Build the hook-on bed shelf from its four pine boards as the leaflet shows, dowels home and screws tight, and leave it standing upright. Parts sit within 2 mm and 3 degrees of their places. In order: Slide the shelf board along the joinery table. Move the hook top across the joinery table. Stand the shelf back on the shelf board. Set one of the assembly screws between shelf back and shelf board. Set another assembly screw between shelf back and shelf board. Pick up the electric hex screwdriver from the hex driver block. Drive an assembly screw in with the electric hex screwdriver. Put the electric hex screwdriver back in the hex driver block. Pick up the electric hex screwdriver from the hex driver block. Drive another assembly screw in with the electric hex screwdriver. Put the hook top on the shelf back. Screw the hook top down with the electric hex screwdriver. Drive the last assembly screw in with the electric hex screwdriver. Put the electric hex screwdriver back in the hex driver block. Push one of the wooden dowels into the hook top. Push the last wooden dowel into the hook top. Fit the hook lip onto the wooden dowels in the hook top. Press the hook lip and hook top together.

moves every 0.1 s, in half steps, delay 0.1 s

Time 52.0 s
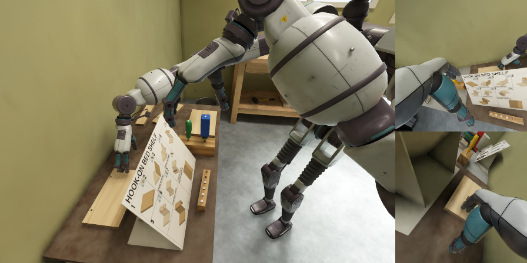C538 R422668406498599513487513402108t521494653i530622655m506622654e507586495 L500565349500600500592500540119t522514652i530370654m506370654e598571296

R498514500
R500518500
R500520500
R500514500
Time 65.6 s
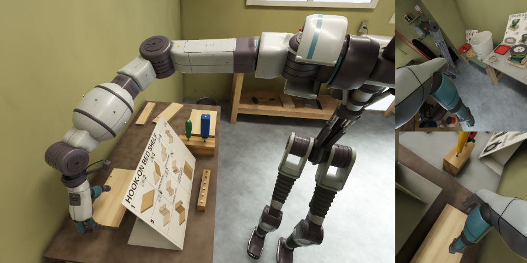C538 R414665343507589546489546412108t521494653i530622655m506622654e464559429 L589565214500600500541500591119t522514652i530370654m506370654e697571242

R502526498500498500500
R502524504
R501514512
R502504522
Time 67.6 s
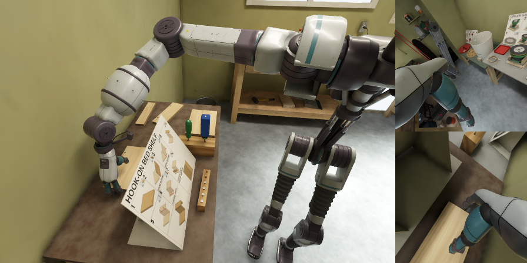C538 R419670383506589546490546412107t521494653i530621655m506621655e473549456 L589565214500600500541500591119t522514652i530370654m506370654e697571242

R500500500
Rm499500500
hold
R501500506i501500499
R501500514
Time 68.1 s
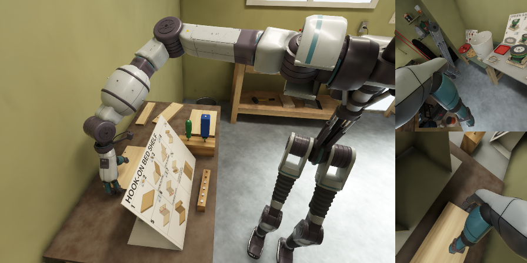C538 R419670383506589546490546412107t521494653i530621655m505621655e473549456 L589565214500600500541500591119t522514652i530370654m506370654e697571242

R502500526
R505500536
R506500548m500499499
R507500556i499499501
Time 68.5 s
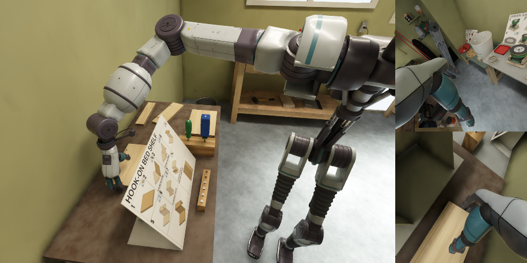C538 R420670390506589546490546412108t521494653i531622654m505622654e476546460 L589565214500600500541500591119t522514652i530370654m506370654e697571242

R507502558m501499500
R507502560
R507502558
R507500560
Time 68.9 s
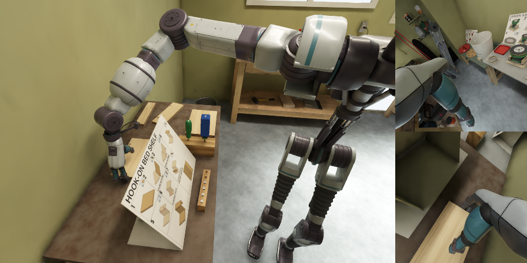C538 R421670401506589546490546412108t521494653i530623654m506623654e479543465 L589565214500600500541500591119t522514652i530370654m506370654e697571242

R507500558i500498500e521490530
R507500560
R507500556m500498500
R507500558i500498501
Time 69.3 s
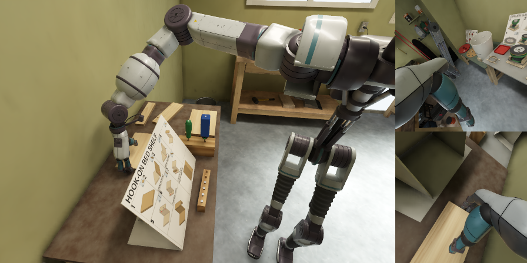C538 R423670413506589546489546412108t521494653i530622654m506622654e483540471 L589565214500600500541500591119t522514652i530370654m506370654e697571242

R507500558
R507500556
R506496540
R502484524
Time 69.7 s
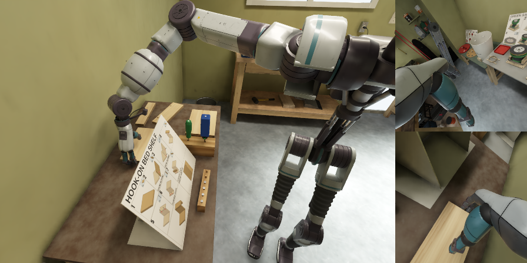C538 R424670425506589546489546412107t521494653i530621655m506621654e487537476 L589565214500600500541500591119t522514652i530370654m506370654e697571242

R501458512m499499501
R501432508m499500500e527480528
R503420514i500501499m500501500e535476535
R504420524e537474535
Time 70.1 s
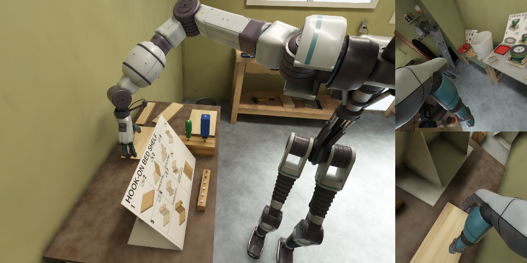C538 R424659427506589546490546412106t521494653i530620655m505621655e491534481 L588565214500600500541500591119t522514652i530370654m506370654e697571242

R504428528e535478531
R502440526i500501500
R502460518
R499476510
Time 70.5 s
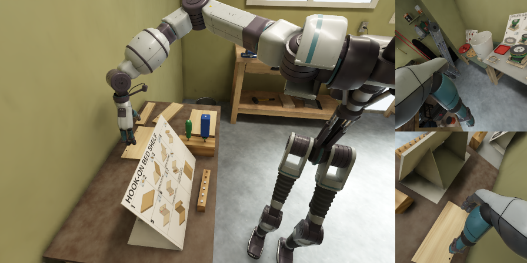C538 R425644433506589545489546412107t521494653i530622654m506621654e500528489 L589565214500600500541500591119t522514652i530370654m506370654e697571242

R500490504
hold
hold
hold
R498502502500504500500t500497500i500503500m500504500
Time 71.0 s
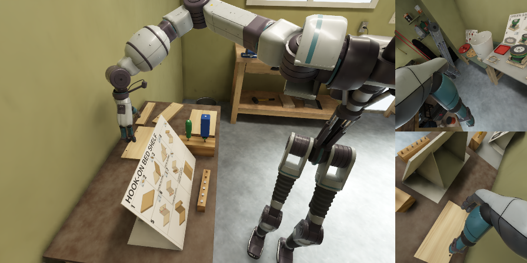C538 R425643434506589546490546412107t521494653i530622655m506621654e501528489 L589565214500600500541500591119t522514652i530370654m506370654e697571242

R499504506500508502500t500494499i500506500m500507500
R501506510498514504500t500491498i500509498m500510499
R503510514497522506500t500490496i500510496m500511497
R502512520495528508500t500489494i500510494m500511495
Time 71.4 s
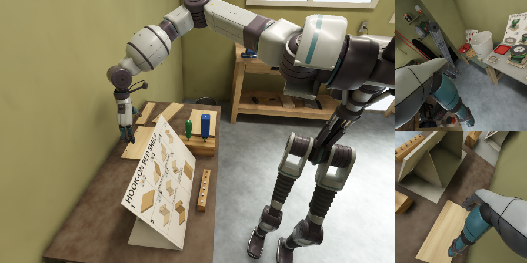C538 R425644436509589544479545413119t521485651i530631653m506632653e502527490 L589565214500600500541500591119t522514652i530370654m506370654e697571242

R502514522493532511500t500487493i500511493m500511493
R502514524493534513500t499489493i500512493m500511493
R502516524493534513500t497490494i500511493m500510493
R502516522493534511500
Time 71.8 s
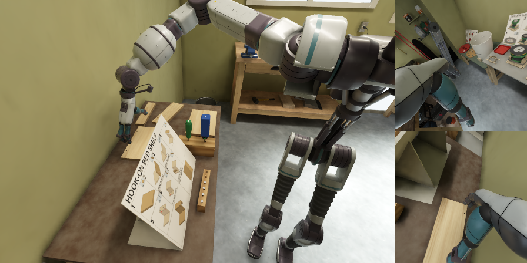C538 R426647440511592539458540418119t521473644i530643645m506644646e505524492 L589565214500600500541500591119t522514652i530370654m506370654e697571242

R504516524493534511500t501496497
R502516524493534513500t502499499
R502516524493532513500
R502516524493532511500e508476497
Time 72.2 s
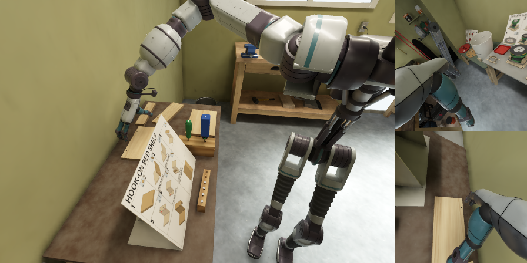C538 R426651445512595530433530432119t521469641i530648642m506648643e509518493 L589565214500600500541500591119t522514652i530370654m506370654e697571242

R502514524495534510500e503474494
R504516524495534510500
R504516522493534513500
R504516522493534513500
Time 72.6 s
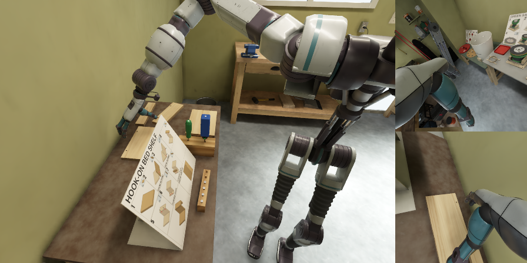C538 R427654450512597523416522450119t521468641i530648642m506648643e510514492 L589565214500600500541500591119t522514652i530370654m506370654e697571242

R504516522493534511500
R502514524493534511500
R502514526495534512500
R502516524495534512500
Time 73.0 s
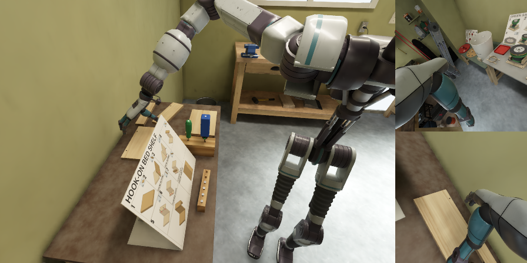C538 R427658454509598515405513472119t521468641i530648642m506648643e518524502 L589565214500600500541500591119t522514652i530370654m506370654e697571242

R504516522495534510500
R504516522495534510500
R504516520495534512500
R504514520495530510500
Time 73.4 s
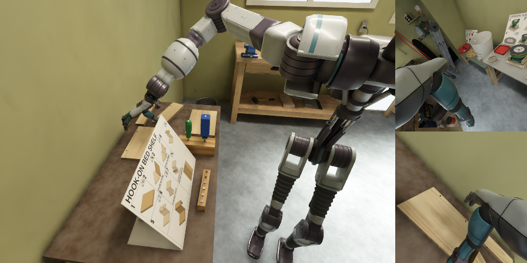C538 R428661459504599509400504497119t521468641i530648642m506648643e529539510 L589565214500600500541500591119t522514652i530370654m506370654e697571242

R504512518495524508500
R501508512497518506500
R501506508500512504500
hold
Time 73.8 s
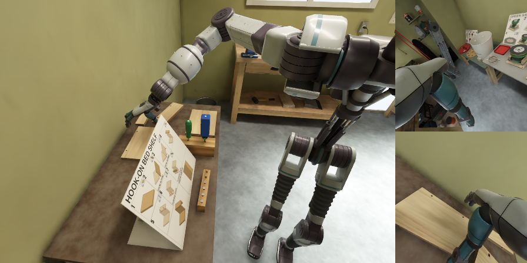C538 R428663461500600506401499511119t521468641i530648642m506648643e534547513 L589565214500600500541500591119t522514652i530370654m506370654e697571242

hold
hold
hold
R500500498
R500500496
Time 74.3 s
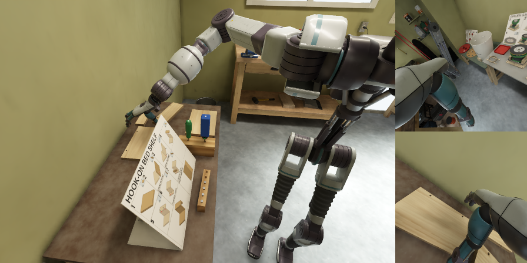C538 R428663461500600507401499511119t521468641i530648642m506648643e534547513 L589565214500600500541500591119t522514652i530370654m506370654e697571242

R497500492 B499500498
R497500488e496508498 B499499497
R497500486500498500500e496508498 B498499496
R494502482 B497499496
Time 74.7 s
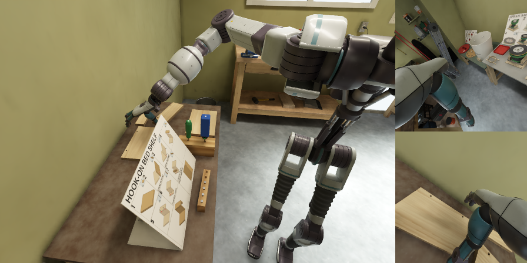C538 R428663461500600507401499512119t521468641i530648642m506648643e533548513 L588565215500600500541500591119t522514652i530370654m506370654e696571242

R492500479500498500500 B497499494
R492500473498496500500 B497499493
R491500467 B496499492
R491500463500496500500 B495499492
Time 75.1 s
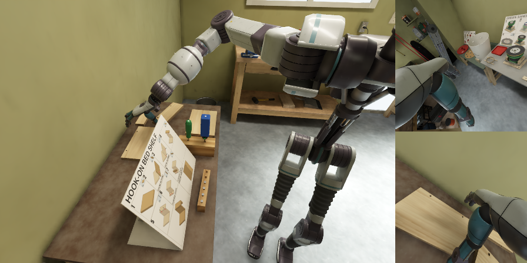C538 R428663461500600506401499511119t521468641i530648642m506648643e533549515 L585565217500600500543500590119t522514652i530370654m506370654e694571243

R488500461500496500500 B495499490
R488500457500496500500 B495498489
R488500451500494500500e473512486 B494498488
R485500447500494500500e469510485 B493498487
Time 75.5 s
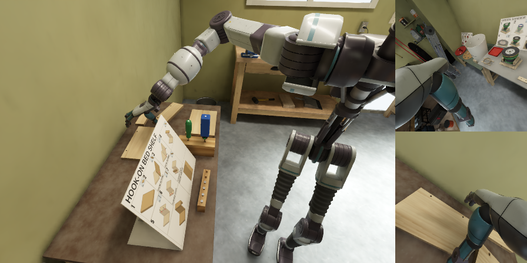C538 R428663461500600507401499511119t521468641i530648642m506648643e532550517 L580565221500600500546500589119t522514652i530370654m506370654e690571243

R485500445500494500500e466512483 B493498486
R485498443500494500500 B492498486
R482500437500494500500 B492497485
R482500433500494500500 B491497484
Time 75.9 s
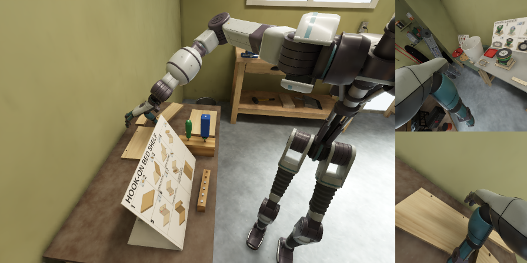C538 R428663460500600507401499511119t521468641i530648642m506648643e529553522 L573565227500600500550500587119t522514652i530370654m506370654e683571244

R480502432500492500500e456510476 B491497482
R480502428500492500500e454512474 B491498482
R481498425500492500500e451510472 B491497481
R481498419500492500500e447508469 B490497481
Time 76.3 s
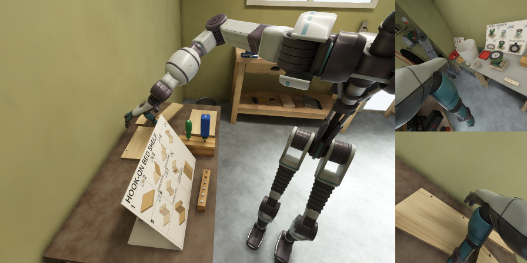C538 R428663460500600507401499511119t521468641i530648642m506648643e527554525 L566565234500600500554500584119t522514652i530370654m506370654e678571245

R479500418500492500500e445508467 B489497480
R476502416500492500500e443504465 B489497479
R478498416500492500500e442502463 B489497478
R478500412500490500500e440504459 B489496478
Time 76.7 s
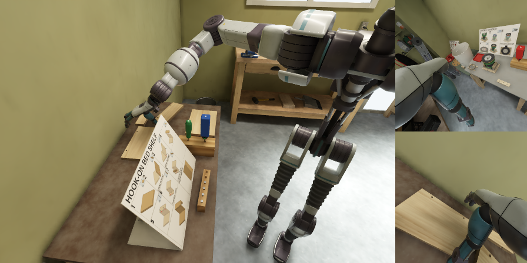C538 R428663460500600507401499511119t521468641i530648642m506648643e523556530 L556565244500600500559500581119t522514652i530370654m506370654e668571248

R476498408500490500500e438506455 B488496478
R474500406500490500500 B488496477
R476502406498490500500 B488497476
R475498404498490500500 B488497476
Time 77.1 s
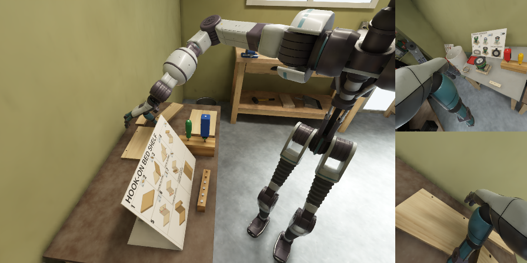C538 R427663459500600507401500510119t521468641i530648642m506648643e520556532 L548565254500600500564499577119t522514652i530370654m506370654e661571251

R475498402500490500500 B487496476
R475498398500490500500 B487496475
R475500398500490500500 B487496475
R473500400500490502500 B487496475
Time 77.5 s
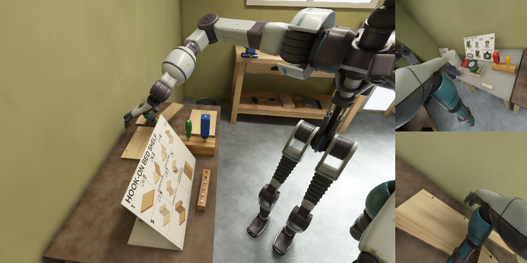C538 R427663459500600507401500510119t521468641i530648642m506648643e516555534 L539565266500600500569500572119t522514652i530370654m506370654e652571254

R475500398500490502500 B487496475
R475500396500490500500 B487496474
R475498396500488500500e434492430 B486496474
R473498394500488500500 B486496474
